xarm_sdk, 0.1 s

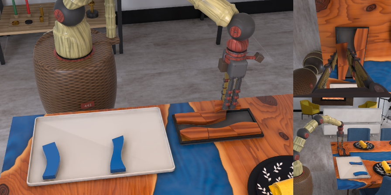R 656 395 869, -1 -1 -100, 98 -19 0, 35. Base. Camera 1505 -245 1678, -73 30 -62, 37 93 1
arm.set_servo_cartesian([656.1, 394.9, 868.7, -179.8, 0.7, 78.8])
arm.set_gripper_position(228)
base.move(0.0, 0.0, 0.0)

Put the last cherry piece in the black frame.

arm.set_servo_cartesian([667.4, 432.8, 861.3, -179.8, 0.3, 72.9])
arm.set_gripper_position(149)
base.move(0.0, -0.1, 0.0)
